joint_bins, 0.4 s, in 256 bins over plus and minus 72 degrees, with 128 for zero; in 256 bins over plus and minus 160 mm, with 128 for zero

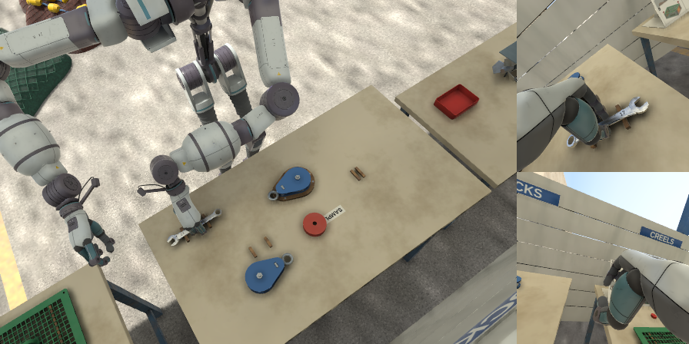R joints 90 105 -109 109 -67 -16 173, 543 -660 173, 62 17 -77, 77 -32 55, 14, tips 25 34 133, 26 83 135, 9 54 93. L joints 70 -15 -89 79 18 -96 89, 534 -403 26, 2 4 -100, -100 -1 -2, 12, tips 21 -39 153, 30 -70 155, 6 -72 154. Torso joints 540. Base. Camera 1106 -381 1227, -45 20 -87, 54 84 -9

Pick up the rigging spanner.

128 128 128 128 128 128 128 31 128 128 128 128 128 128 128 128 128 137 130 130 136 137 122 129 0 128 128 128 128 128 128 128 128 128 128 128 128 128
